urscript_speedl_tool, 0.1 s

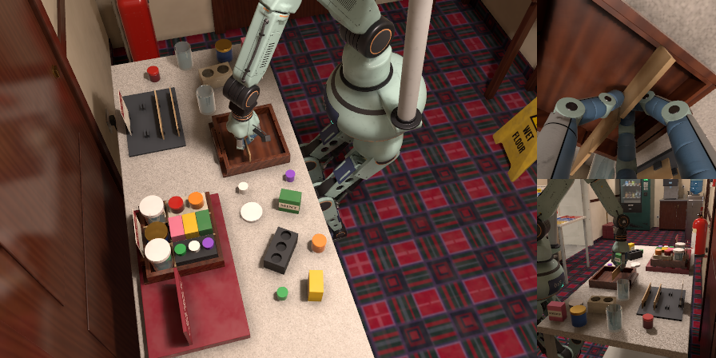R -80 1197 931, -2 99 11, -95 1 -32, 0, tips 0 -11 146, 5 4 145, -6 3 146. Base. Camera 1260, 0 83 55, 100 0 0

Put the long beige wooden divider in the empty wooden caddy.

speedl(in_tool([0.006, 0.004, 0.008, 0.00, 0.00, 0.00]), a=5)
rq_move(255)
set_thumb([0.000, 0.000, 0.000])
set_index([0.000, 0.000, 0.000])
set_middle([0.000, 0.000, 0.000])
set_base([0.000, 0.000, 0.00])
